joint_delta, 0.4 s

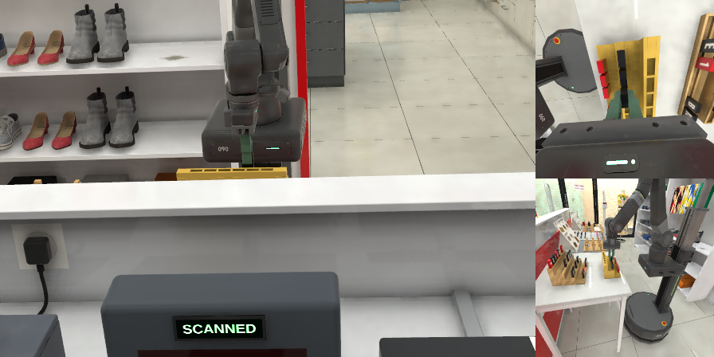R joints -14 32 109 0 39 -77, 438 28 114, 0 0 -100, 100 2 0, 11. Torso joints 475. Base. Camera 2020 252 751, -91 -10 -40, -9 99 -5

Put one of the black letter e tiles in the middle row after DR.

R500519503500478500496 B500500500
